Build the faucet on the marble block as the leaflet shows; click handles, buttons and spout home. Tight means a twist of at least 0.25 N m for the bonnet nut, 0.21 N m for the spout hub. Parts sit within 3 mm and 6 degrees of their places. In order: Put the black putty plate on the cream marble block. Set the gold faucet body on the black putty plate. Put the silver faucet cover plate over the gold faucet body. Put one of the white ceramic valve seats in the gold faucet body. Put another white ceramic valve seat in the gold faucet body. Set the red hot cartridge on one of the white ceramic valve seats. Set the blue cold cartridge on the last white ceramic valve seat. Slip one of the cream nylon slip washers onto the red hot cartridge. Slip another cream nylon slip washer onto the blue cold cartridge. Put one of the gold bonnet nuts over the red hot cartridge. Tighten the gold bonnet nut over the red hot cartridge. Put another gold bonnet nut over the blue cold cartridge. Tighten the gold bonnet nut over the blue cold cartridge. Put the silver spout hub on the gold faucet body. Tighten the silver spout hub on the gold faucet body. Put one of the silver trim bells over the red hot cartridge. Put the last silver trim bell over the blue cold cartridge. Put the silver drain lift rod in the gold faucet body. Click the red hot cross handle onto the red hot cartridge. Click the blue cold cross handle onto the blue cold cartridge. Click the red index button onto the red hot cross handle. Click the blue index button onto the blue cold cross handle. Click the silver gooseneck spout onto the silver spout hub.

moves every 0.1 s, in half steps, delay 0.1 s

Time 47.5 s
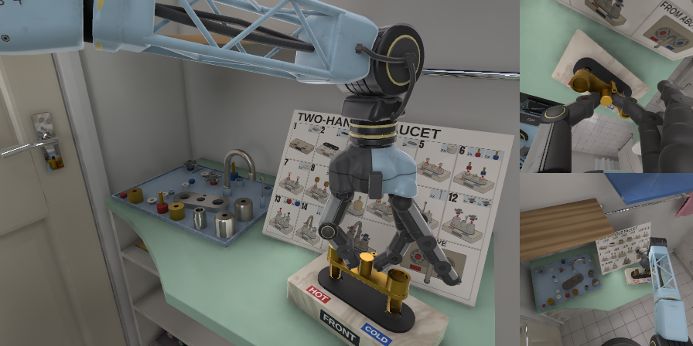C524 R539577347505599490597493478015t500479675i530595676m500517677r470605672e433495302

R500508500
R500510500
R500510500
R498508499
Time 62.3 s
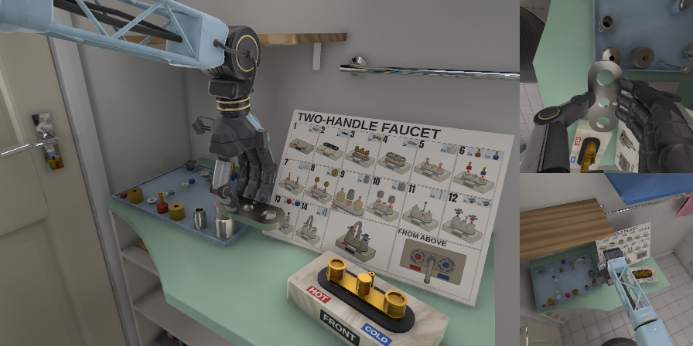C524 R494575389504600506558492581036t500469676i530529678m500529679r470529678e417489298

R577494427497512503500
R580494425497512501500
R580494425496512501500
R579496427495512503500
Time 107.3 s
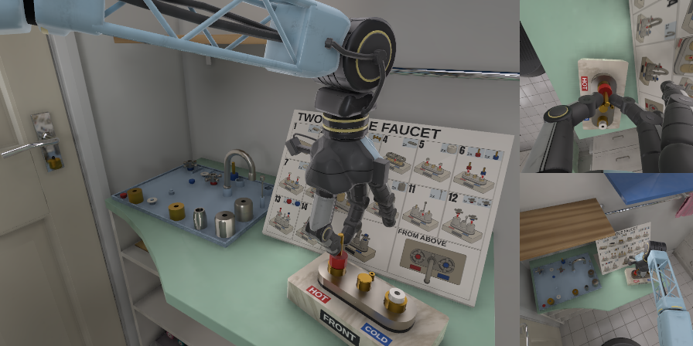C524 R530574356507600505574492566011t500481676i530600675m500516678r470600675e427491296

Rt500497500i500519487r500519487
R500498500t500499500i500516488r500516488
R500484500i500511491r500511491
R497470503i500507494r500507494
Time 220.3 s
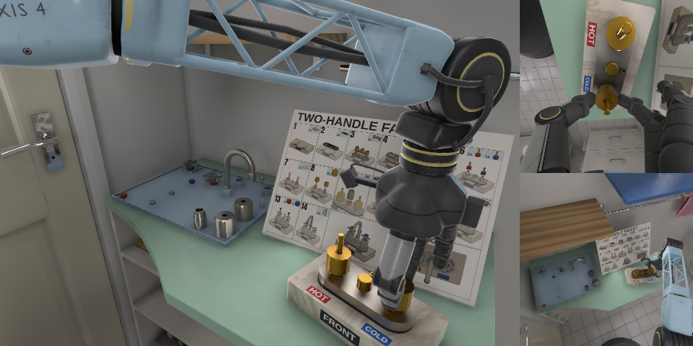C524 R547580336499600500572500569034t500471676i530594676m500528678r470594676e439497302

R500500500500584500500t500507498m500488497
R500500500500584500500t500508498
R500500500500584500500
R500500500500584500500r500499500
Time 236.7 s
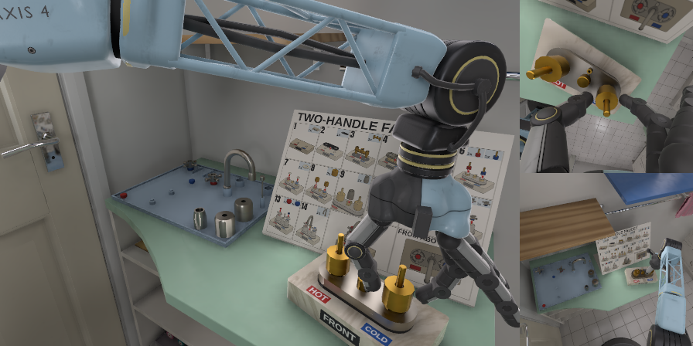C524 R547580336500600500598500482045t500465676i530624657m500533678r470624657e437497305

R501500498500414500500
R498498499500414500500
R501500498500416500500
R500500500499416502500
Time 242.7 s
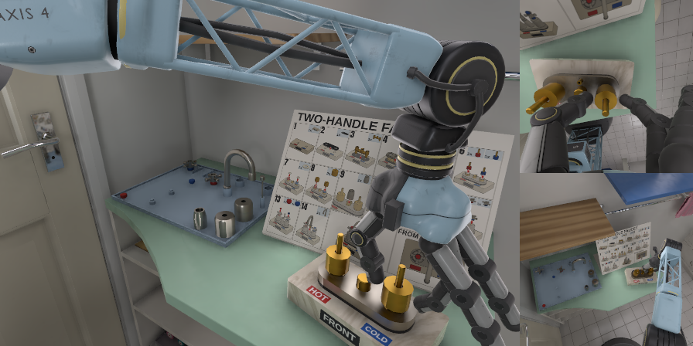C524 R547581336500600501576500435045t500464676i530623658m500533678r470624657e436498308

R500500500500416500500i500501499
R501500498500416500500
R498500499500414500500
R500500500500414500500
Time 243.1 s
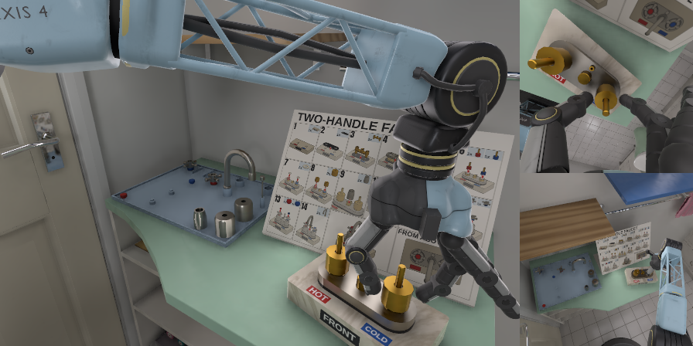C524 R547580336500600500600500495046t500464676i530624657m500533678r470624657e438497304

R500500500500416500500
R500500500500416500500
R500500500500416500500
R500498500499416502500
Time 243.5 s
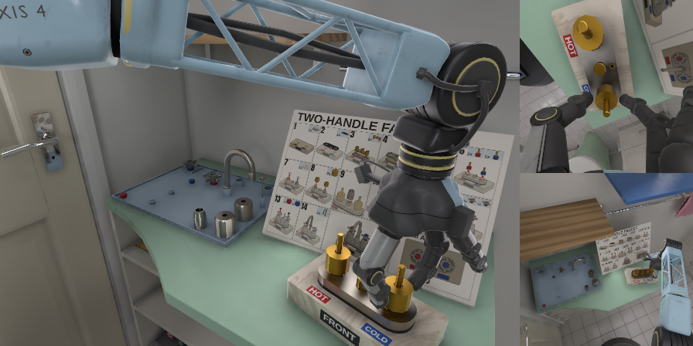C524 R547581336500600500587500550046t500464676i530624657m500533678r470624657e438497302

R500500500499414502500
R500502500500414500500t500502500m500498500
R500500500500416500500t500505500m500495500
R500500500500416500500t500505500m500495500
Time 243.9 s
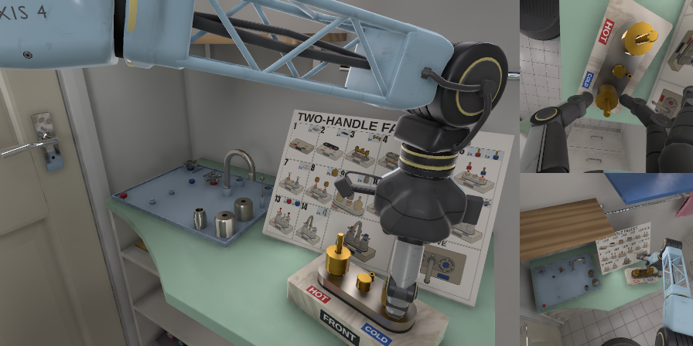C524 R547580336500600500531500595044t500465676i530624657m500532678r470624657e440496298

R500500500500438500500t500501500m500499500
R498500499500474500500t500503499i500498502m500495498r500499501
R500500500t500506498i500493506m500489497r500496504
Rt500509498i500493506m500486496r500492507
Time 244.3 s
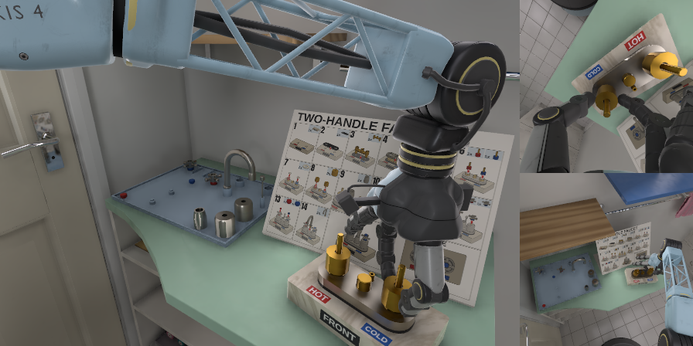C524 R547581336500600500495500600038t500468676i530624657m500530678r470624657e440496297

Ri500492506r500492507
Ri500492506r500492506
Ri500492506m500487496r500492506
Ri500492505r500493505
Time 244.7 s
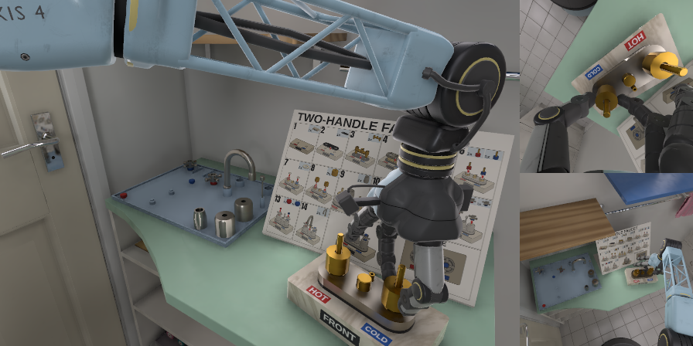C524 R547581336500600500496500600035t500470675i530614666m500528678r470614666e441496297

Ri500492505r500493505
R500500500500522500500i500492505r500496503
R500500500500558500500i500492505
R500498500500580500500i500493504r500500499e494502519
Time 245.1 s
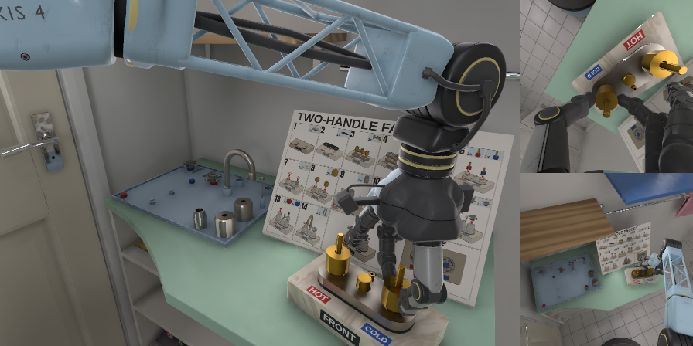C524 R547581336500600500508500600035t500470675i530604672m500528678r470607671e440496298

R500498500500586500500
R500500500500586500500
R500498500500584500500
R500498500500584500500
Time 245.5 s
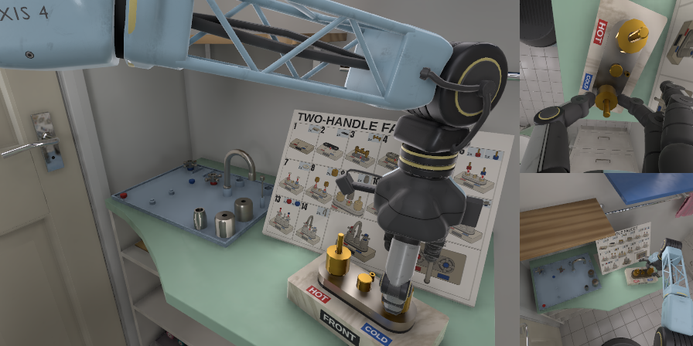C524 R547581336499600500561500579035t500470676i530599675m500528677r470603674e439497301

R500498500501586498500
R498498499501586498500
R498498499500584500500
R500498500500584500500
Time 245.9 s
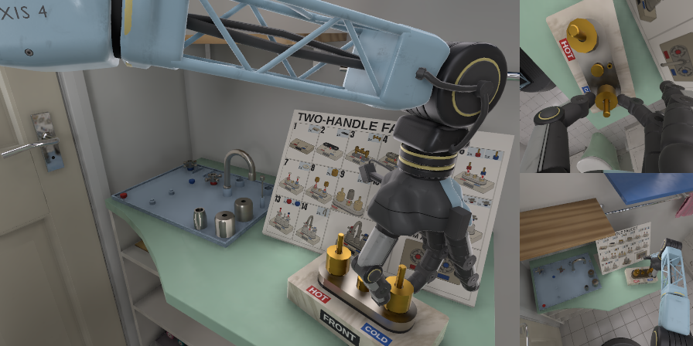C524 R547581336500600500596500527035t500470676i530599675m500528678r470602674e438497304

R500498500500586500500
R498498499501586498500
R500498500501586498500
R500498500500584500500
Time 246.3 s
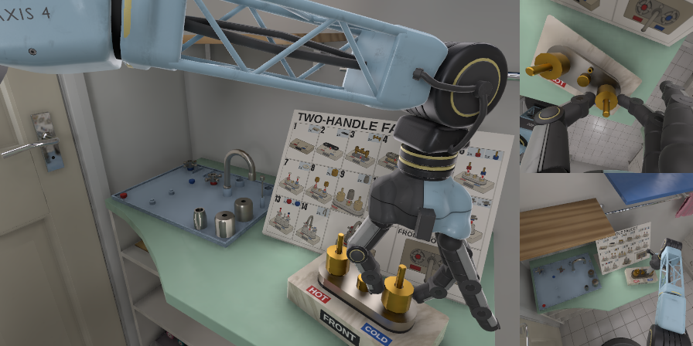C524 R547581336500600501593500463035t500470676i530599675m500528677r470602674e437497307

R500500500500584500500
R500500500500586500500
R500500500500586500500
R500500500500584500500
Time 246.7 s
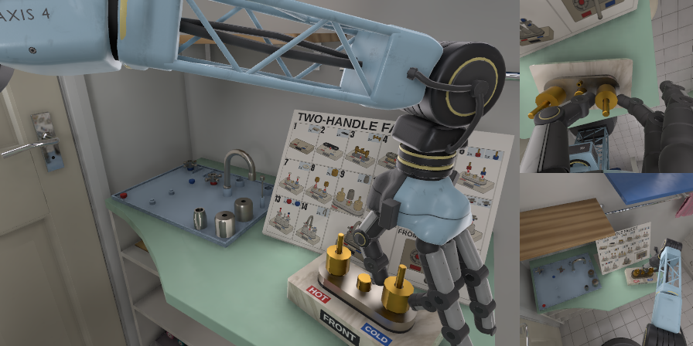C524 R547581336500600500544500410034t500470676i530599675m500527677r470602674e435499312

R500498500500584500500
R500500500500586500500
R500500500501588498500e492508531
R500500500500588500500
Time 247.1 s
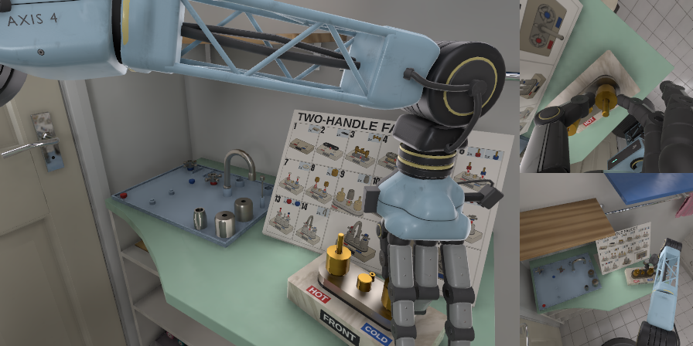C524 R547581336500600500481500402034t500470676i530599675m500527677r470602674e434500317

R500500500500590500500
R500500500500590500500
R497498501500570500500t500509497i500499500m500488497r500506496
R500498500498534499500
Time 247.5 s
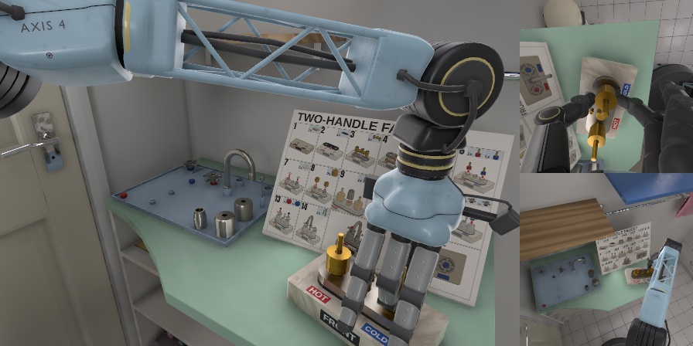C524 R547581336500600500425500434034t500470676i530598675m500527677r470602674e433502323

Ri500498500
R501500498i500497501
hold
Rt500504499i500500501m500494499r500503498
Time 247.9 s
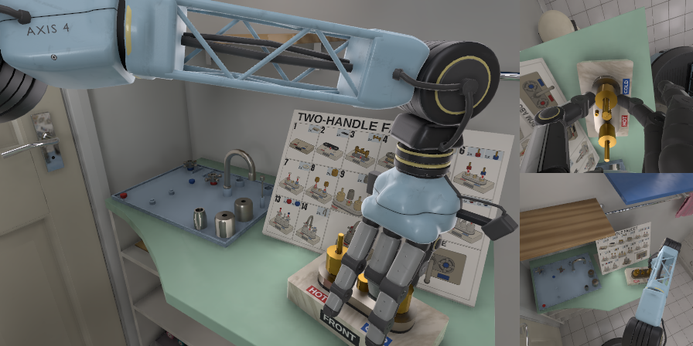C524 R547581337500600499420500440034t500470676i530595676m500527677r470602674e432502324

Rt500500501i500502499m500500501r500501500
Rt500499500m500501500
hold
Rt500499499m500501499r500501500
Ri500502499m500501500
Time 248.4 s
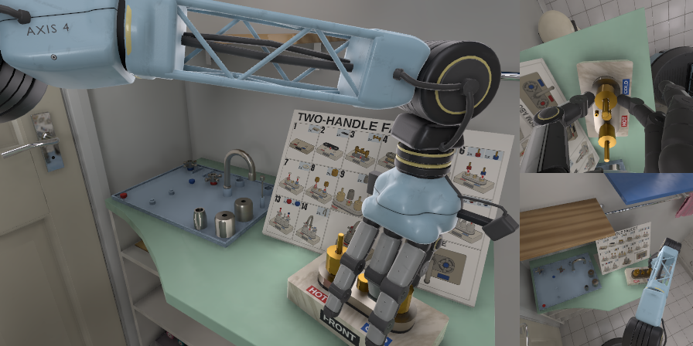C524 R547581336501600499420500441038t500468676i530597675m500529678r470604673e432502324

R500500500500482500500t500497500i500505498m500504500r500503498
R500500500500454500500t500496500m500503500r500503498
R500500500500436500500t500497500i500507496r500507495
R499500502500428500500i500514491m500501500r500512492
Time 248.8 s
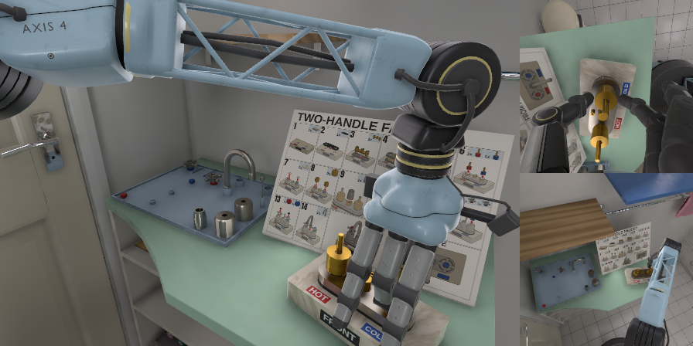C524 R547581336501600499440500420044t500465676i530602673m500532678r470604673e433501321

R500500500500428500500t500504500i500522484m500497500r500521484
R500498500502428501500m500496500
R500500500500444500500t500505500
R500500500500474500500t500505500i500504497m500496500
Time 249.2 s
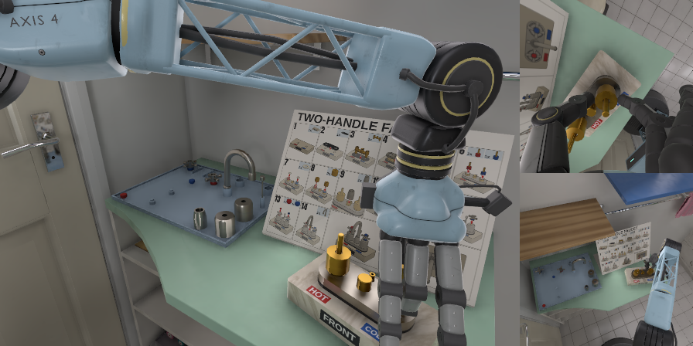C524 R547581336501600500487500401038t500468676i530623658m500529678r470623659e434499316

Rt500504500m500496500
R500500500500502500500t500504499i500499501m500493499
Rt500515495i500494505m500476492r500497502
R500500500t500526489i500493506m500462482r500493506
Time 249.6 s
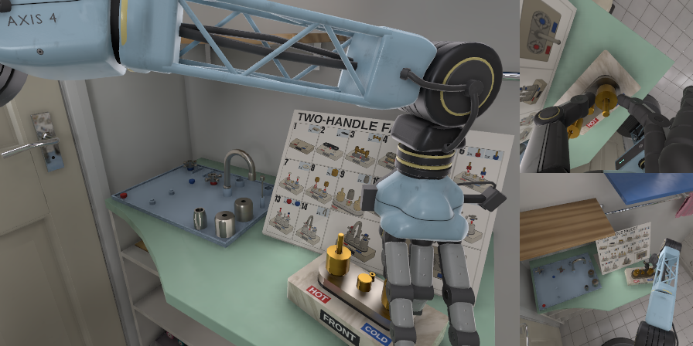C524 R547581336501600500489500401033t500470676i530623659m500527678r470623658e434499316

Rt500529488i500492506m500458479r500491508
Rt500530488i500492506m500457479r500493506
R500498500500508500500i500492506m500457479r500494504
R500498500500518500500i500492505r500495504
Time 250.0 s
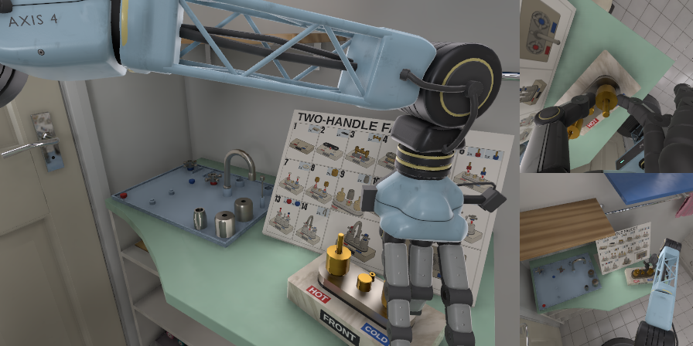C524 R547581336501600500486500401031t500471675i530613666m500526677r470612668e434500316

R500498500500524500500i500492505r500497502
R500498500502526501500i500492505
R500498500502526501500i500492505
R500498500500528500500i500492505r500498501
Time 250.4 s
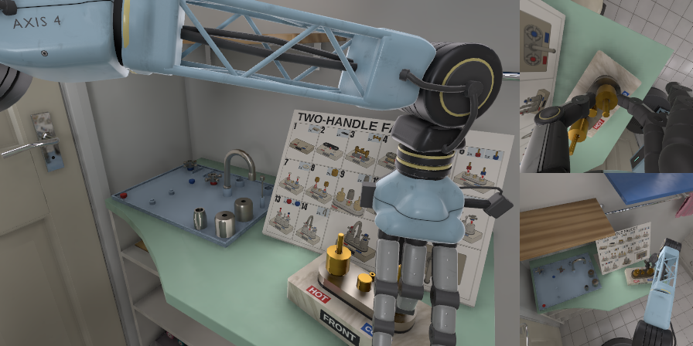C524 R547581336500600500471500404031t500472675i530605671m500526677r470608670e434500317

R500498500500528500500
R500498500500528500500i500496502r500497502
R501498498500522500500i500498500r500496502
hold
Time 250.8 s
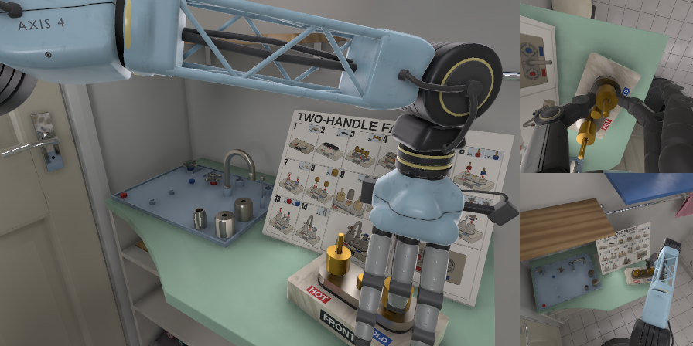C524 R547581336500600499453500412031t500472675i530597676m500526677r470606671e434501319

Ri500498500r500498501
Ri500498501r500497501
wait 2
Rt500515495m500477491
Rt500501500i500501499m500499500r500502499
Rt500499500m500501500
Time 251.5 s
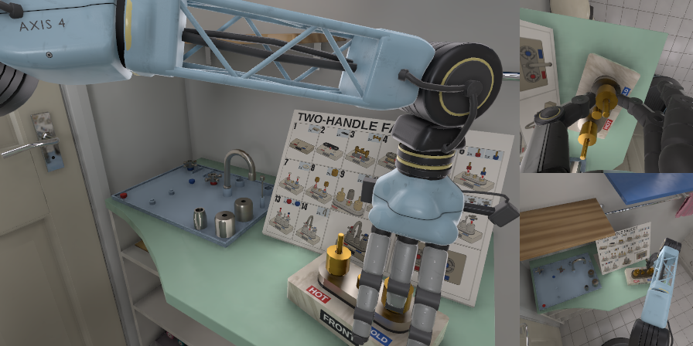C524 R547581336500600500452500412032t500471675i530595676m500527677r470600674e434501319

hold
Rt500500499
Rt500500499m500500499
Rt500496500i500502500m500505500r500502499
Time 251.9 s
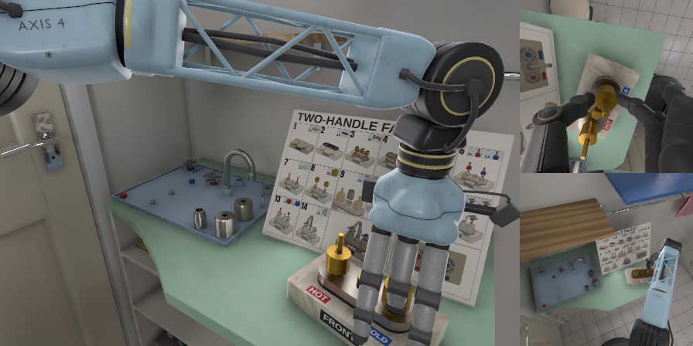C524 R547581336500600500451500413036t500469675i530596675m500528677r470601673e434501319

Rt500494500i500515492m500507500r500512493
Rt500494501i500520488r500516489
Rt500497501i500519488m500503501r500515489
R499490502i500515490r500512491
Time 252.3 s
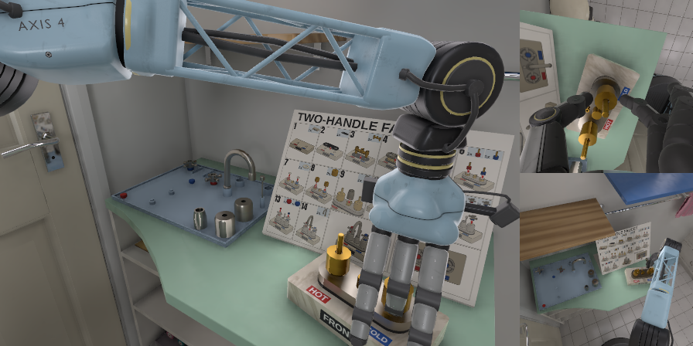C524 R547581336500600500451500413048t500463676i530614665m500535678r470616664e434501319

R497474501i500509493r500508494
R491466508500498500500i500505496r500505496
R483468520500494500500i500503497
R468476538500490500500i500504496
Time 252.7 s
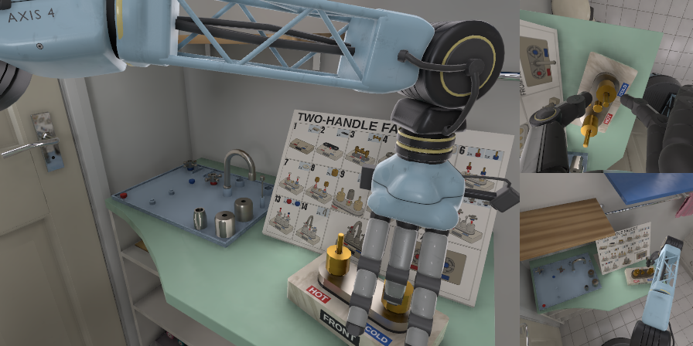C524 R545575338500600500452500412049t500463676i530622660m500535678r470624657e432500318

R453484554500486500500
R441490565500482500500i500504496
R434496573500478500500i500503497
R427500575500476500500t500504500m500496500
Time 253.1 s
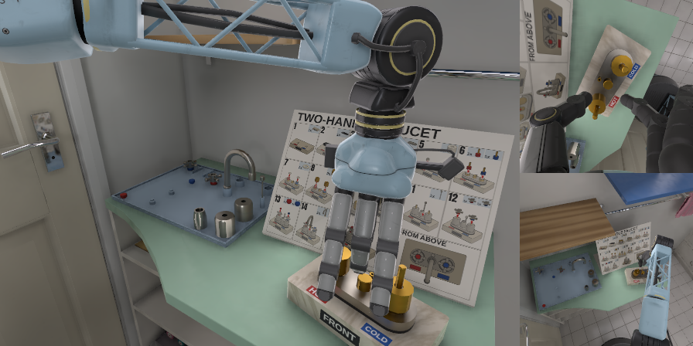C524 R533572352501600500465500406049t500463676i530621660m500535678r470624657e423496317

R424504576500476500500t500504499m500494499
R425504574500478500500t500513497i500501499m500480495r500497502
R425506574501476503500t500502500i500504496m500498500r500500499
R422508571501476503500t500508498i500503497m500490497r500499500
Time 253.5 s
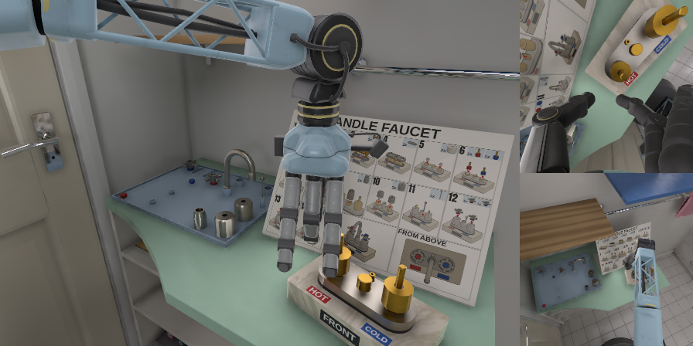C524 R519573366501600500480500402029t500470675i530620661m500523676r470622659e416494315

R420510568500476500500t500497501i500505496m500508502r500503498
R418510568500476500500
R421510566499476502500
R421512566501478503500i500504496e484496491
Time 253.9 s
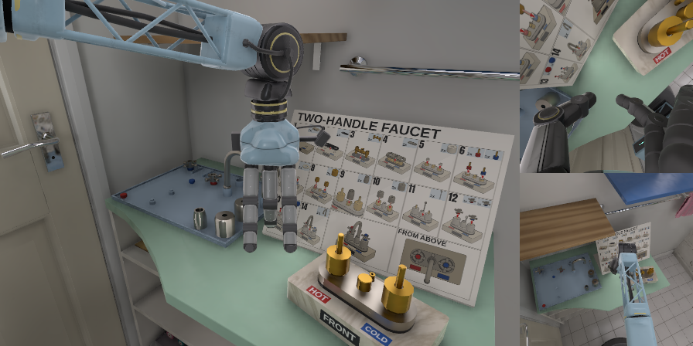C524 R499576383501600500500500400037t500469675i530622659m500529678r470625657e408492313

R419512566502478501500e489496490
R420510564502476501500e493496489
R417512567499476502500i500504496e492498497
R420514562499476502500i500503497e495500503
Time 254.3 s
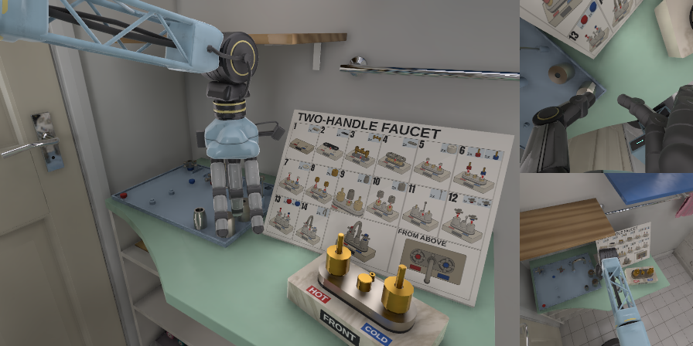C524 R481578397501600500518500402038t500468676i530621660m500530678r470624658e406491311

R422516563502478501500e496500505
R431518555502480501500e495502509
R442520546502482501500
R458524532499488502500i500503497
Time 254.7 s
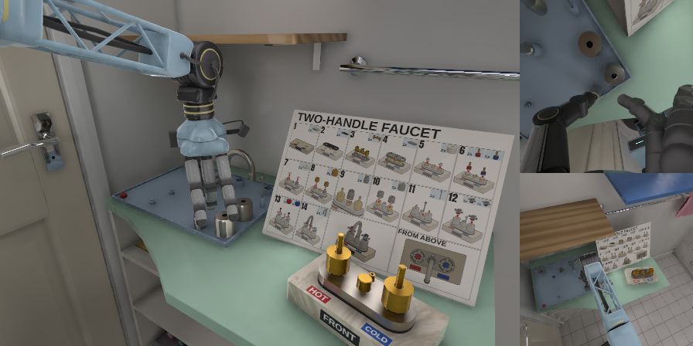C524 R466582409501600500533500406038t500468676i530621661m500530678r470624658e405492313

R475524519499494502500
R488520511502496501500
Ri500503497
hold
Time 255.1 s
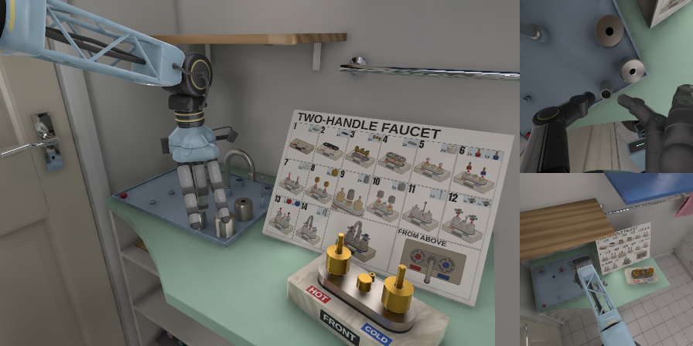C524 R463586412501600500536500407038t500468676i530619662m500530678r470624658e404493315

Ri500503497
Ri500506494
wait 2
R500512500
R498522499497502501500
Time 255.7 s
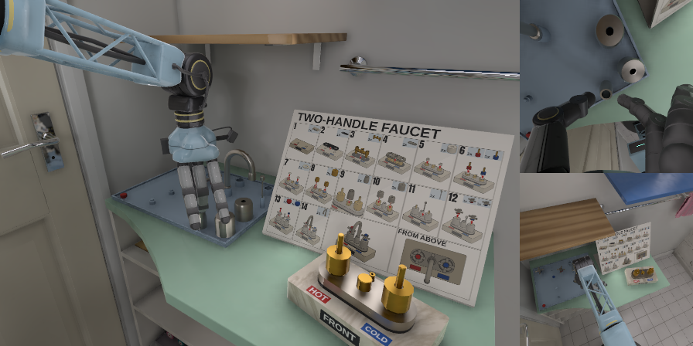C524 R463587412501600501536500407038t500468676i530619662m500530678r470624658e404493315

R500520500
R500512500
R501514498
R500518500
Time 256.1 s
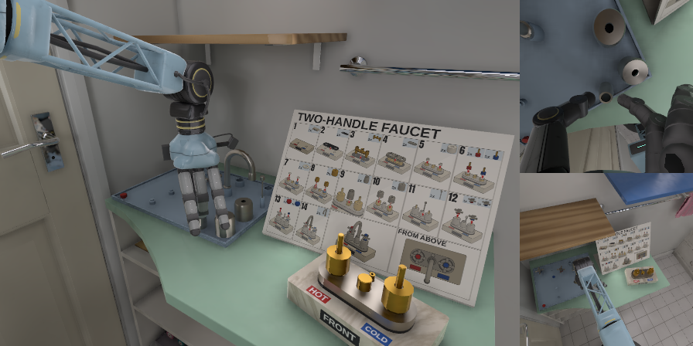C524 R463591412500600499535500407038t500468676i530619662m500530678r470624658e405493317

R500514500
R500508500
Re506500496
hold
